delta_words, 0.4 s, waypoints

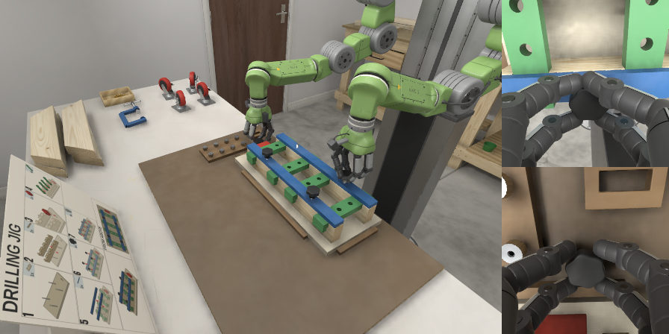R 22 585 925, 0 100 0, 86 0 51, 13, tips 18 -15 146, 18 15 146, -18 15 146, -18 -15 146. L 257 493 602, 0 100 0, -46 0 89, 0, tips 21 4 141, 18 -9 143, -18 -9 144, -18 16 146. Base. Camera 1481, -1 61 79, 100 1 0

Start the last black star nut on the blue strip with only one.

R right 1 up 15 near 1 ccw 1 close 13t500521490i500471485m500470484r500530484 L down 2t497491494i500524486m500525485r500468483 B500500500
